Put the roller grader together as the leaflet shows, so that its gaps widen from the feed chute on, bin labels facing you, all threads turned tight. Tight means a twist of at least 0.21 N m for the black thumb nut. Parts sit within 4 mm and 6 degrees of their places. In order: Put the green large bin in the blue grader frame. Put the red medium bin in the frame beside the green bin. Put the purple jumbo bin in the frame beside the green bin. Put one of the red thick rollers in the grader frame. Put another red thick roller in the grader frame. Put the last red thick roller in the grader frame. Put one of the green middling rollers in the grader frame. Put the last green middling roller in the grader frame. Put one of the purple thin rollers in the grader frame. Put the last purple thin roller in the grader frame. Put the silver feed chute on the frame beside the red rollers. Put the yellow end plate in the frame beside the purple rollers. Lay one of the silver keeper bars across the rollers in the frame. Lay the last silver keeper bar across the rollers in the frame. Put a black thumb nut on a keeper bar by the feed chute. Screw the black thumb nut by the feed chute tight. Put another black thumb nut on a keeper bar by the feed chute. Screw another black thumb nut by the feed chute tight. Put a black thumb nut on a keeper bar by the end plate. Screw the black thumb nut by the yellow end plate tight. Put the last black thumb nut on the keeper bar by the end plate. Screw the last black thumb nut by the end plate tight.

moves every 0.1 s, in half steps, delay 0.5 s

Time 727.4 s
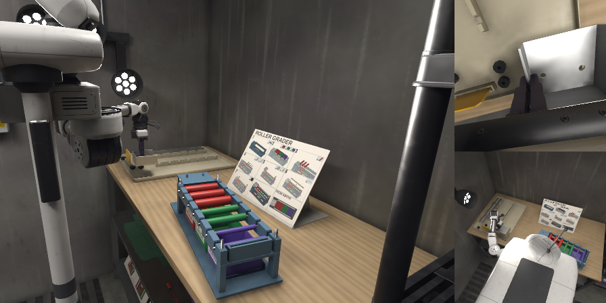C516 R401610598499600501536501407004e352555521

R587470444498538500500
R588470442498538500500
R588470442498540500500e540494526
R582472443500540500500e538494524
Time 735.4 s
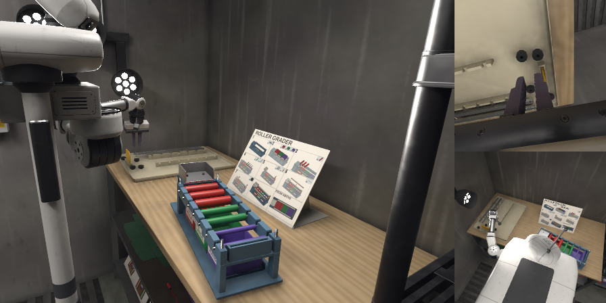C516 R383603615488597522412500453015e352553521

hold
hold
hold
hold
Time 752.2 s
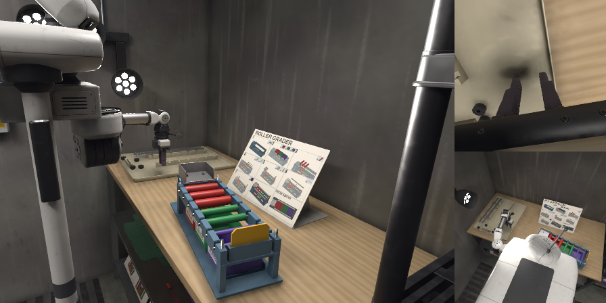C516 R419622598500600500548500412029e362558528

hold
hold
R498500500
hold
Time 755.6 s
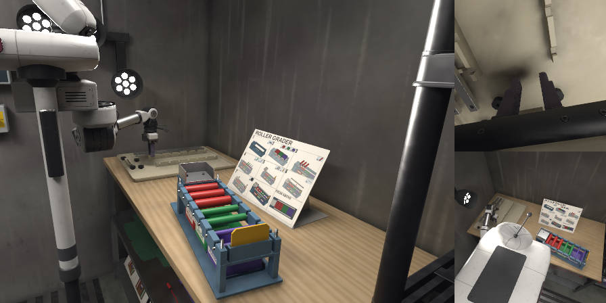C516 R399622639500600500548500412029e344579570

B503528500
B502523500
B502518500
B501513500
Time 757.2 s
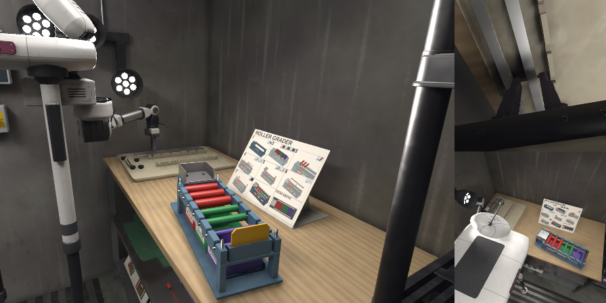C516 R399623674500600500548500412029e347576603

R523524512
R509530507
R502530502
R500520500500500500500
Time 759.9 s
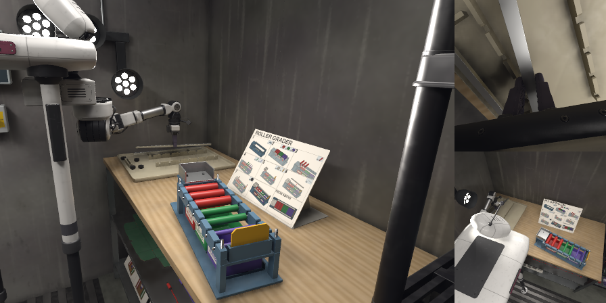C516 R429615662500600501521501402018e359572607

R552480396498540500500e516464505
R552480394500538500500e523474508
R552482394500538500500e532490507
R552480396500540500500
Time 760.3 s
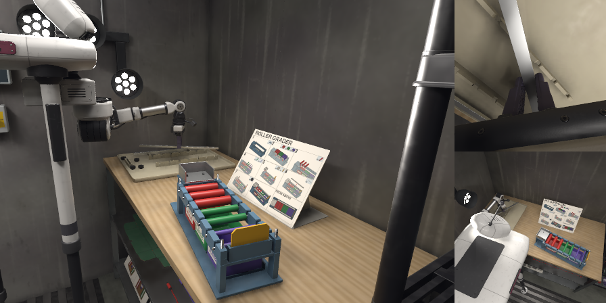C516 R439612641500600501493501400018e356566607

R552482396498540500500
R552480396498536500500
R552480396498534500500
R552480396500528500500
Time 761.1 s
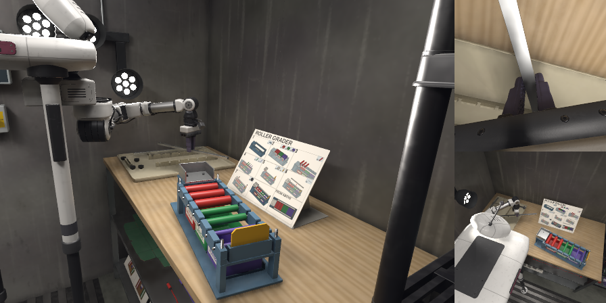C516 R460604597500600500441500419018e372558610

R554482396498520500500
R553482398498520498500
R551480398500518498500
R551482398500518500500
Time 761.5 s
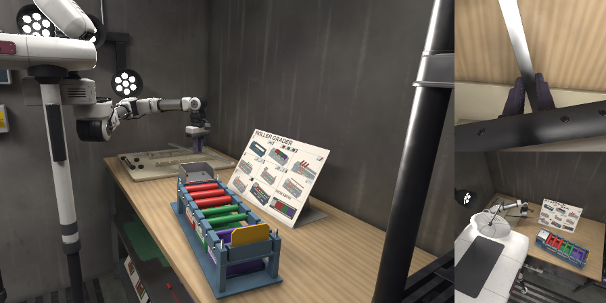C516 R470601575499600501430500429018e388551609

R554482396500520500500
R552484396500520500500
R550486396498522500500
R546488394498522500500
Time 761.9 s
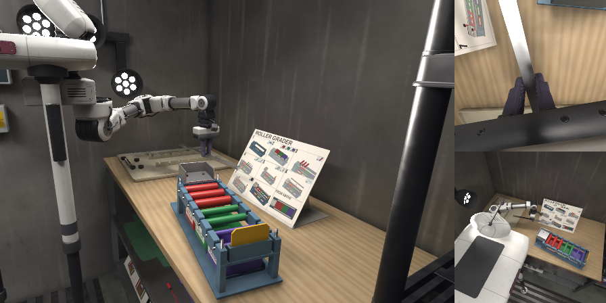C516 R481597554500600500421500439018e407548604

R544490394500522498500
R542492391500516498500e579500431
R540494391500510500500
R536498391
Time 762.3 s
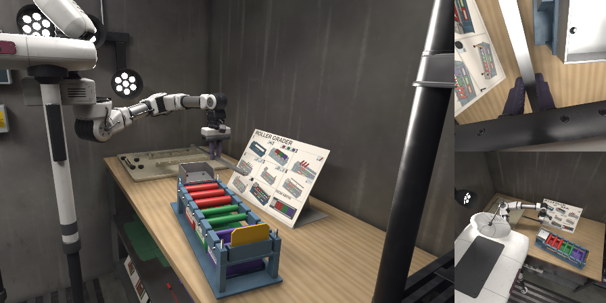C516 R492594532499600501413500452018e427545593

R534500389
R532500388
R530502388
R526506388
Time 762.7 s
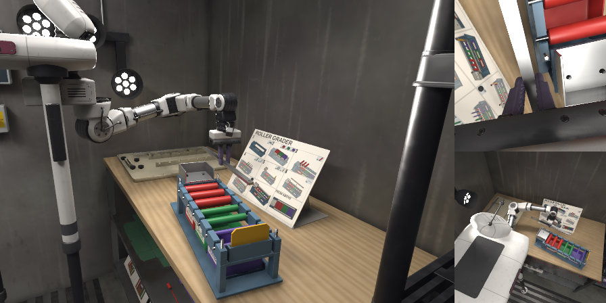C516 R501593510499600501407500462018e444544578

R524508388498500500500
R524510388
R522510396
R512506433
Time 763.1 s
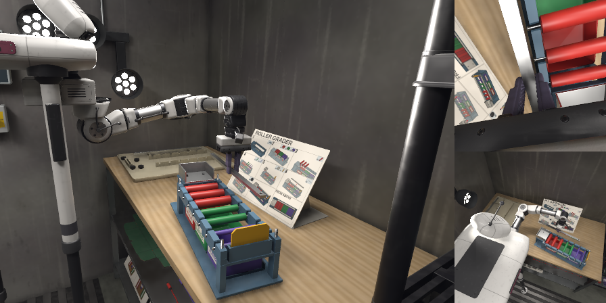C516 R508593486499600501407500463018e456543559

R504502476
hold
hold
hold
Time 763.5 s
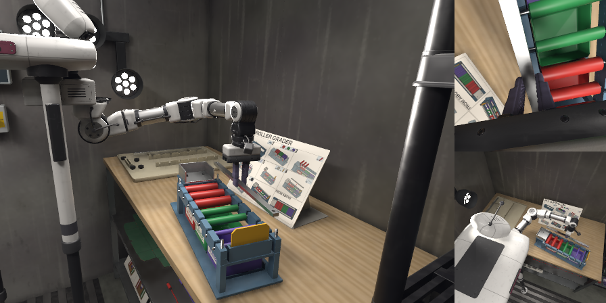C516 R513595463499600501407499463018e464544538

hold
R500504500498500498500
R500508498494500497500
R500510498
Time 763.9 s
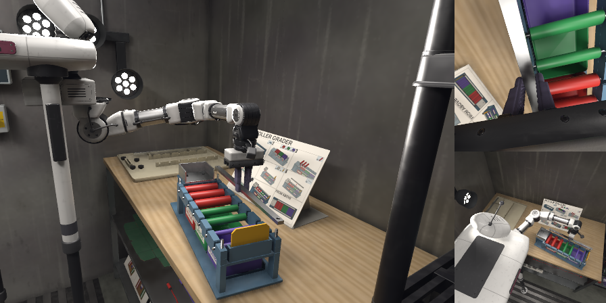C516 R513595460500600500407500463018e465544536

R500510500
R500508498
R502504498
R500500498
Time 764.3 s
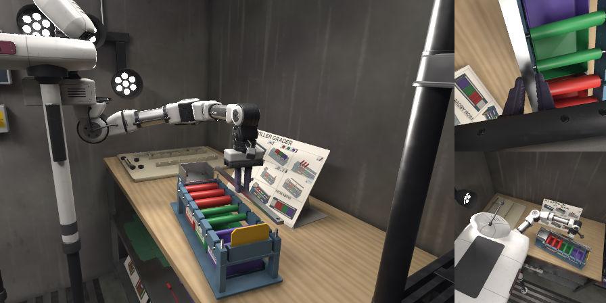C516 R513596460501600498407500463018e465545537

R496498498
R494498501
R498500504
R501500506
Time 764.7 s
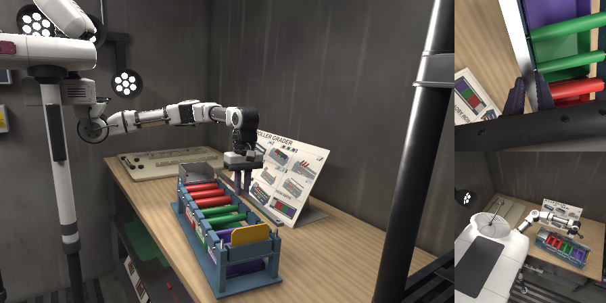C516 R514598459501600498407500463018e465546537

R504500502
R504500500
R502502496
R500506498502500500500
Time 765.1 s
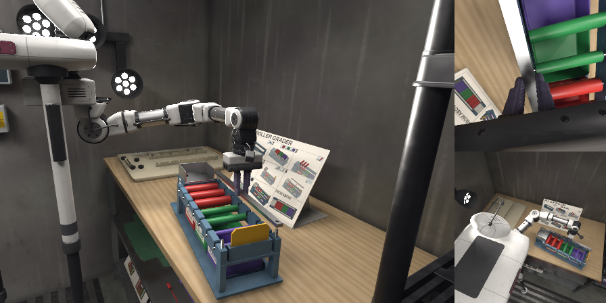C516 R513598460501600498407500463018e465546538

R498510500504502500500
R496508502504500500500
R496506500
R500504502502500502500
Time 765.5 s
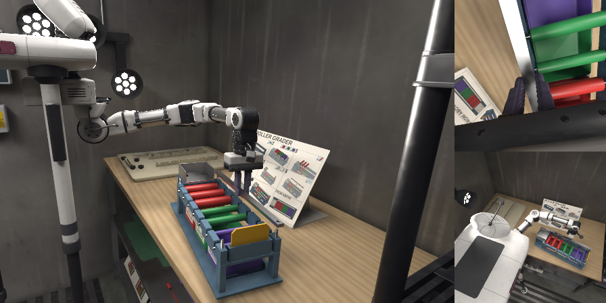C516 R514599460501600498407500462018e465546537

R504504502
R502508500
R500512500
R500510500
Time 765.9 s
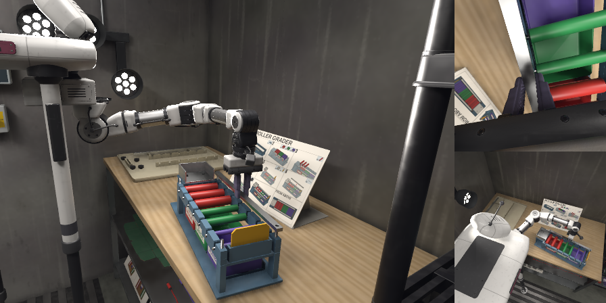C516 R513600460501600500407501463018e465546536

hold
hold
R500506500
R500512500500500500510
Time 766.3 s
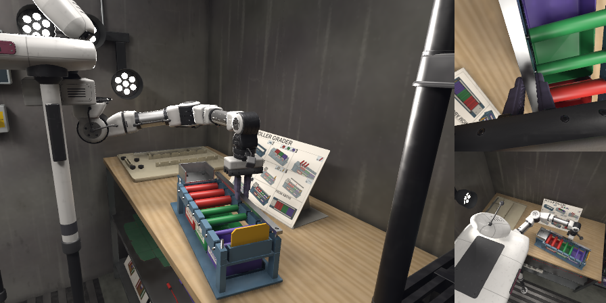C516 R513602460499600501407500463018e465547536

R500510500
hold
hold
hold
hold
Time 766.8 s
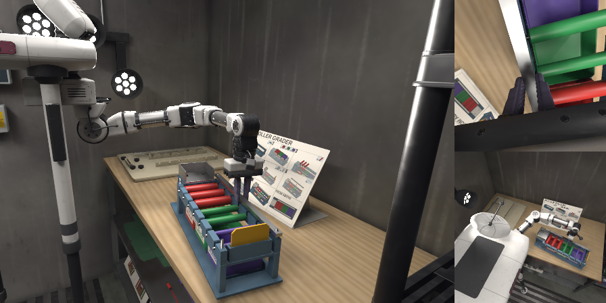C516 R513604460500600501407500463018e465548536

R500496502
R498464504
R497432508
R493430532500494498500
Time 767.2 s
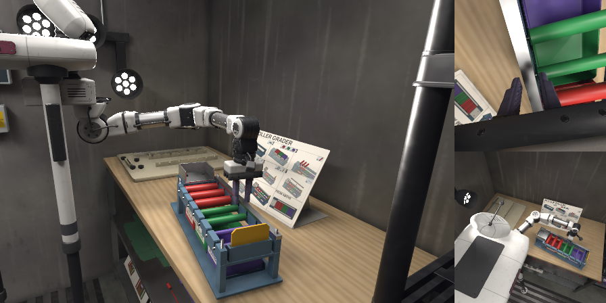C516 R513605460499600501407500463028e465548536

R488454561500488500500
R484478589500482500500e474492582
R480494605500480500500
R480502613500480500500
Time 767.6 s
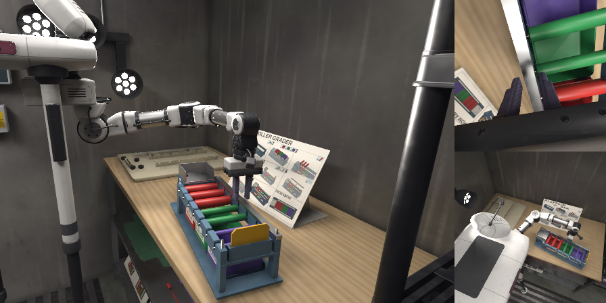C516 R513598460500600501407500463028e465545536

R480504613500480500500
R478504610500480502500
R476504610502480502500
R476506610502480500500
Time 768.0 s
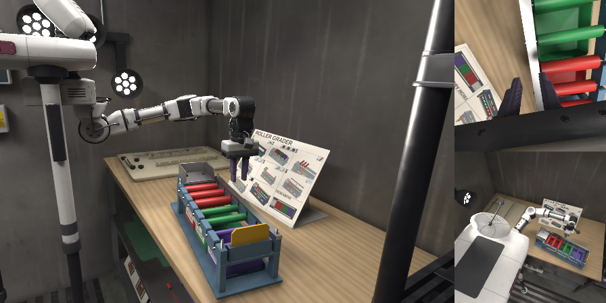C516 R510591477500600500412500453028e460542552

R476508612500480500500
R474510612500482500500
R472512610500484502500
R470512608500480502500
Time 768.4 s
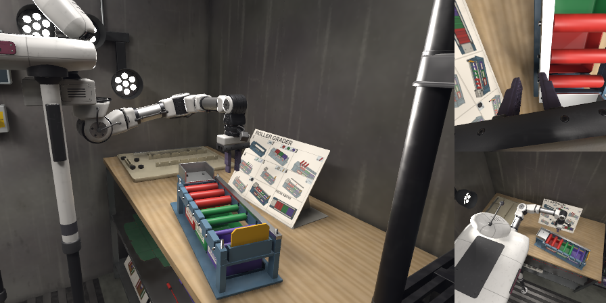C516 R505592500500600500420500440028e449542571

R470514608500476500500
R468516608502472500500e427514552
R466518607502470500500
R466518607500472500500
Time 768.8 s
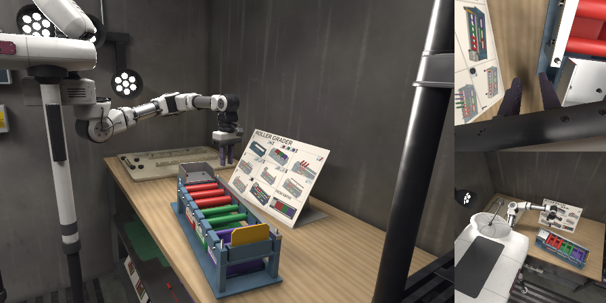C516 R500594524500600500428500430028e435543587

R464520607500474500500
R462522605500474502500
R462522605502474502500
R464522605502476500500
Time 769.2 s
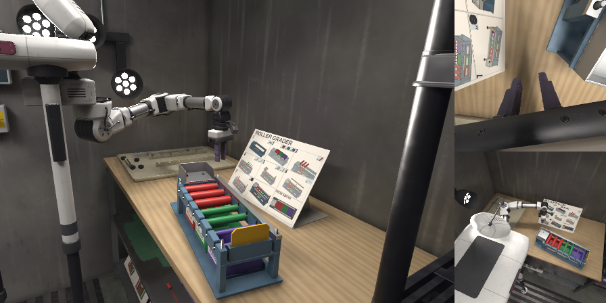C516 R493598546500600500443500418028e419546598

R464522605500476500500
R462522605500476500500
R462522605500474500500
R462520605500474500500
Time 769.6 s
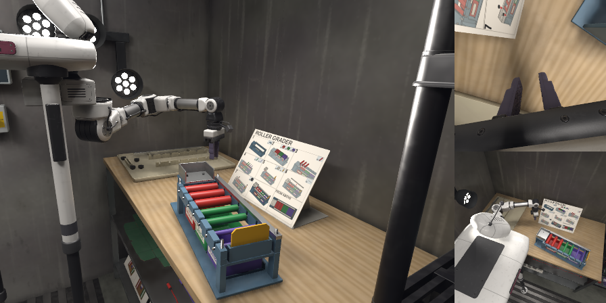C516 R485602568499600500460500408028e403548605

R462522605500476500500
R462522605502476500500
R464522605502476500500
R464522605500476500500e470516501
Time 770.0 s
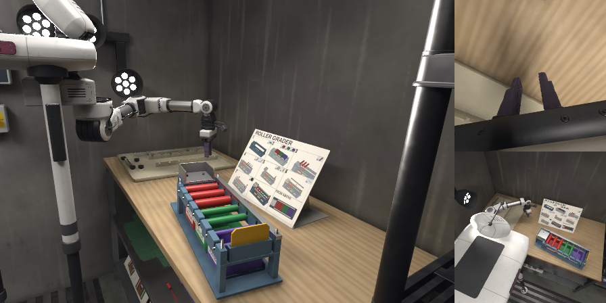C516 R478607590500600500477500403028e389551609

R462522605500476500500e474520502
R460522605500474500500
R460520605502472500500
R456522602502470500500
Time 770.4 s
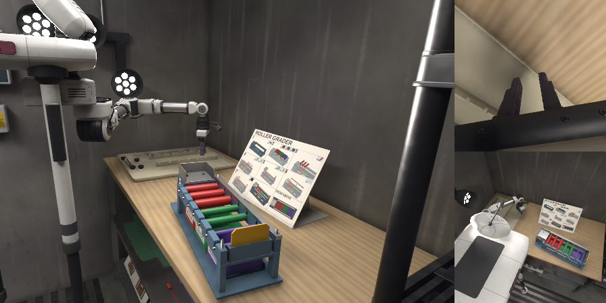C516 R470611613500600500495500400028e380553610

R455520600500468500500
R451518594500468500500
R448516588500472500500
R444514583502482500500
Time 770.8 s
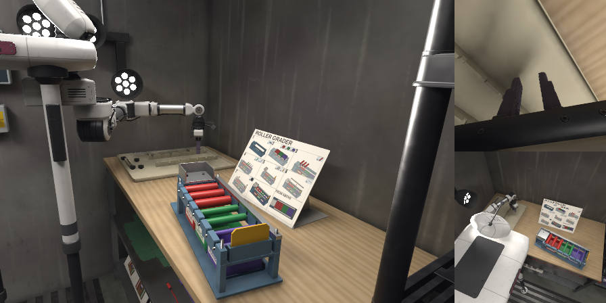C516 R462616635500600500513500401028e376556610

R442512583502490500500
R439512579500494500500
R435510576500494500500
R431510572502492500500
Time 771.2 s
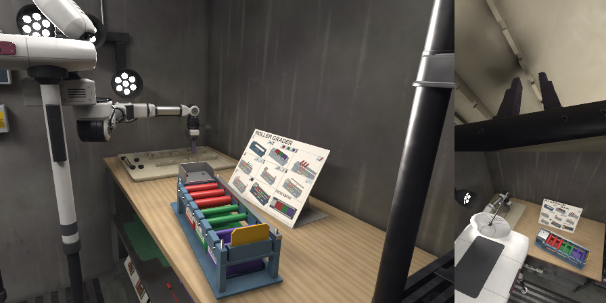C516 R452619655500600499535500406028e374558610

R427508570502492500500
R424506567500492500500
R422504565500492500500
R420506561500492500500
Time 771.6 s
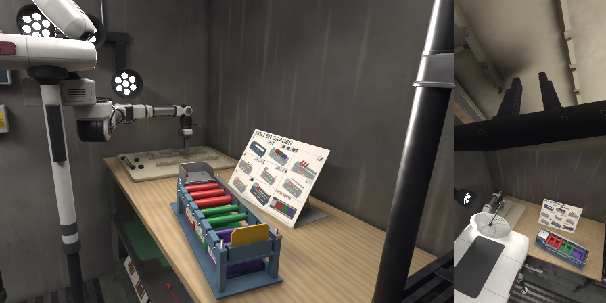C516 R439622672500600499541499409028e374560610

R425506555502494500500
R453504534502496500500
R483500512
hold
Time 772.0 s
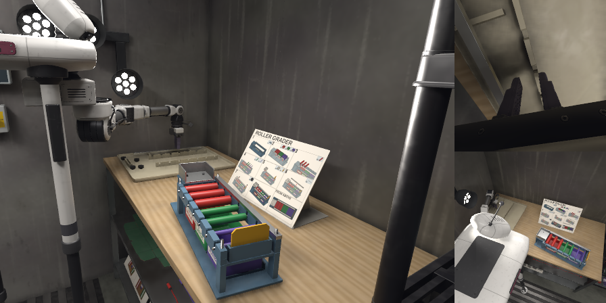C516 R424623686500600499546500411028e376561610

hold
R501512506500500502497
R501526508500500502497
R503534506
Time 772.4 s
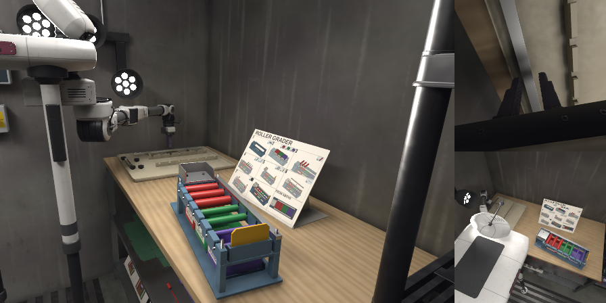C516 R413623694500600500549500413028e380562610

R500530504500500500500
R500518500500500500497
R500508500
hold
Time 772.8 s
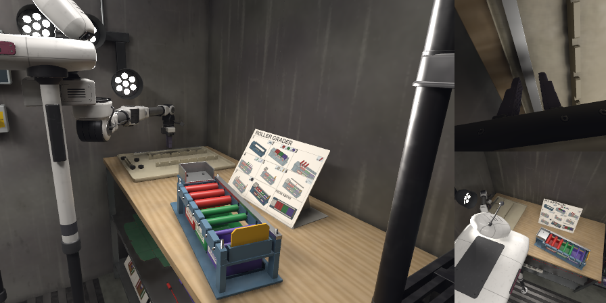C516 R413626695499600500549500413028e383563610

R500500500500500500475
hold
hold
hold
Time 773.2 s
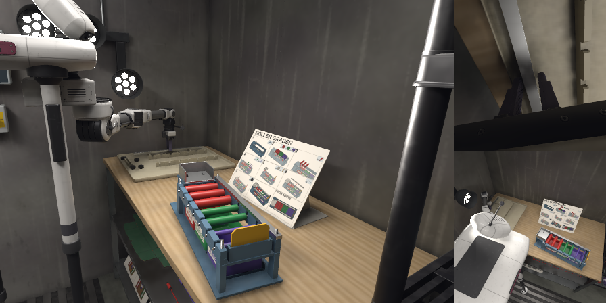C516 R413630695499600500549500413025e386566610

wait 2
R500488500
R502474498
R515462493500502500500
R530458485
R561470467500506500500
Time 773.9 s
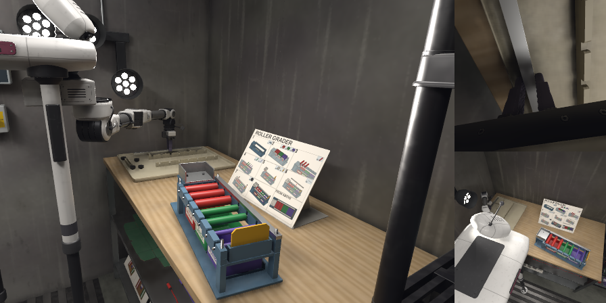C516 R413630695499600500549501413018e386566610

R587484452500508498500
R596492436500508500500
R589488430500508500500
R570484420500512500500
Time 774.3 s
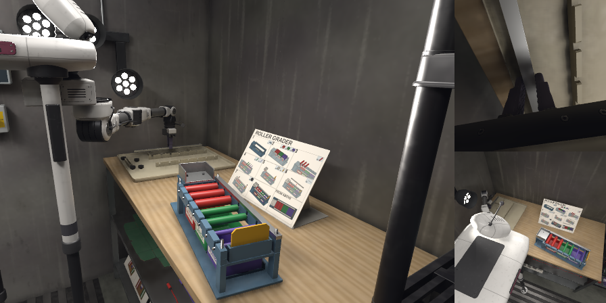C516 R416624694499600500548500412018e383562610

R550478412500516498500
R535474403498520498500
R524472394498522500500e444490495
R520470389500520500500
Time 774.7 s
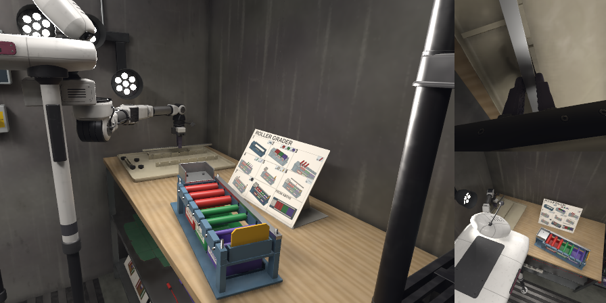C516 R435621681499600500543501410018e380560610

R518468389500520500500
R518468389498520500500
R518470389498520500500
R518470389498520500500
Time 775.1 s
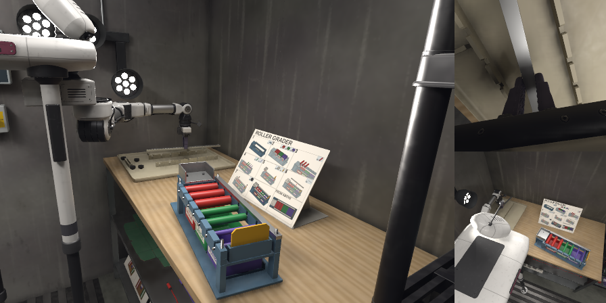C516 R443617661499600501531501405018e369557610

R518470389498520500500
R518470389500520500500
R518470389500520502500
R518470387498522502500
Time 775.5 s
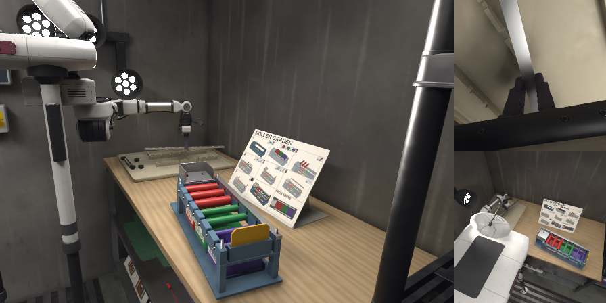C516 R447611638500600501517501401018e361554608

R520470387498522500500
R520472387498520500500e528486503
R520470389500520500500e536486503
R520470389500520500500
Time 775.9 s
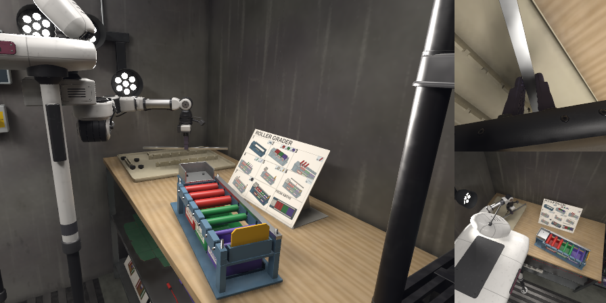C516 R450605614499600501502501400018e360549608

R520470387500520500500
R520472387498520500500
R518472387498522500500
R520470387498522500500
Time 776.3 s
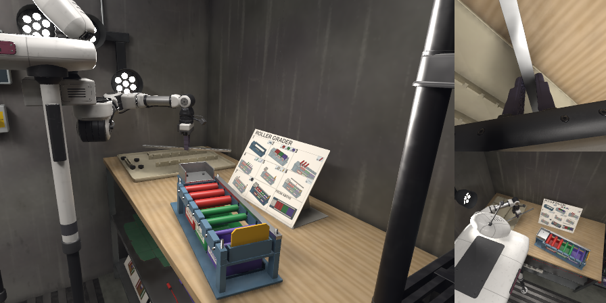C516 R454600591499600501488500401018e366546608

R520470387500520500500
R520470387498520500500
R518472387498520500500
R518472387498522500500
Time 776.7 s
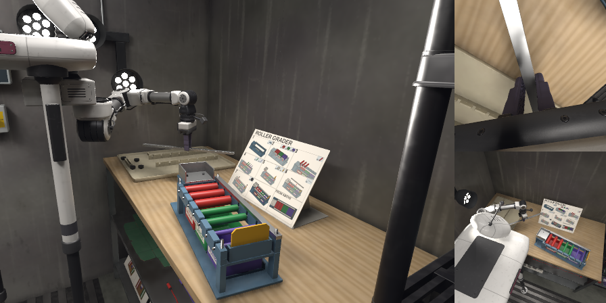C516 R458594567499600500473500404018e378541608

R518474387500522500500e598478465
R520478387500526500500
R521484385498528500500
R521488385498528500500
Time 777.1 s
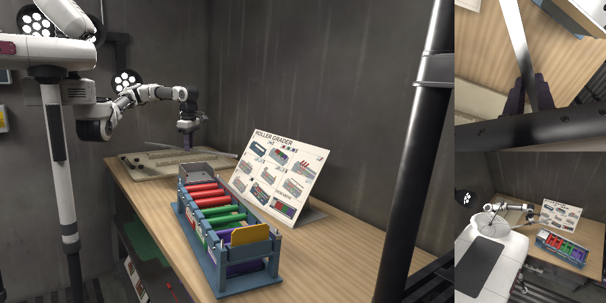C516 R462588544499600500460500409018e395535604

R521494385498524500500
R523498386500522500500
R523504386500522500500e599514423
R523510386498522498500e600536419
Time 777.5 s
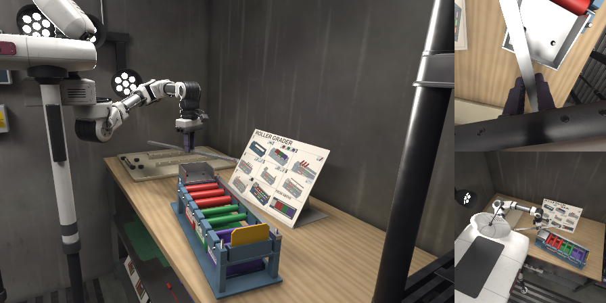C516 R466584520499600501443500417018e416530595

R522516388498524500500e588532414
R524520388498526500500e575518406
R524524388498526500500
R524528390498526498500
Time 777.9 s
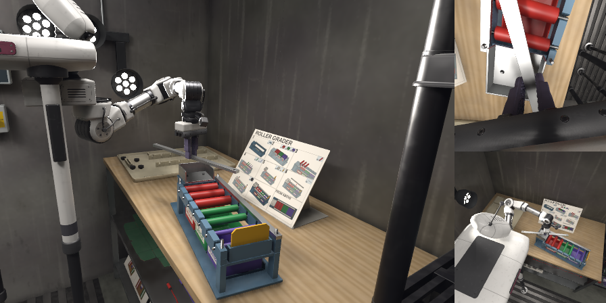C516 R470583496499600501430500428018e437528579

R526532392500528498500
R524534392500530500500
R523532398498526500500
R516520437498516498500
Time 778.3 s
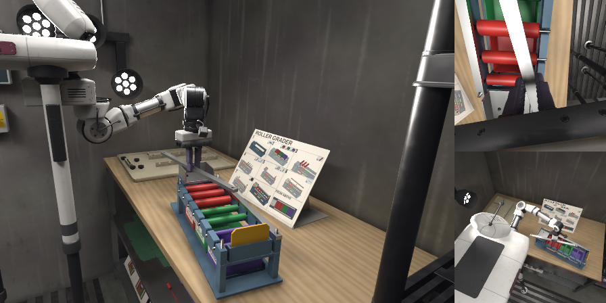C516 R475587472499600500418499442018e453533560

R506506478
R502498500
R502498502
hold
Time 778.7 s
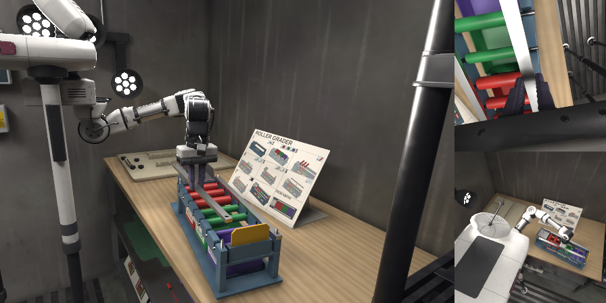C516 R479595450499600501408499460018e463537538

R500506500498500500500
R498510498494500499500
R498512498
R500510500
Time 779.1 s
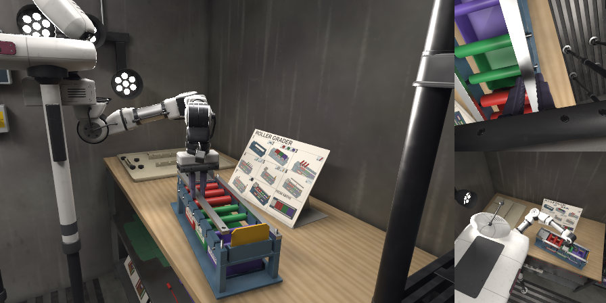C516 R480595447500600500407500462018e463538535

R500506500
R502502498
R500500496
R496500498498500500500
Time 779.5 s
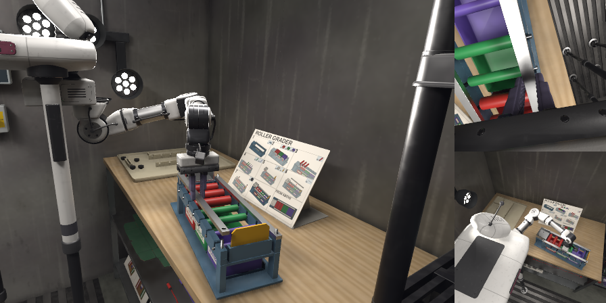C516 R480597446500600497407499462018e463539537

R496500502
R497500506
R501500506
hold
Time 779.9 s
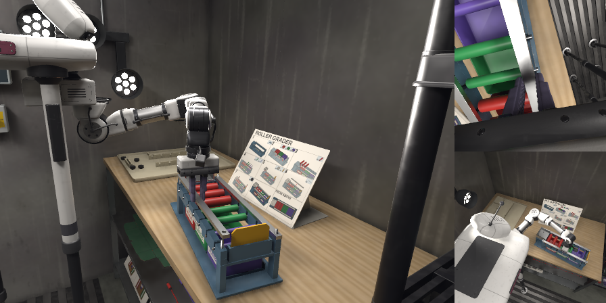C516 R480598446500600498407499462018e464540536

R504502504
R504504502
R500508502504502500500
R496510502506502503500
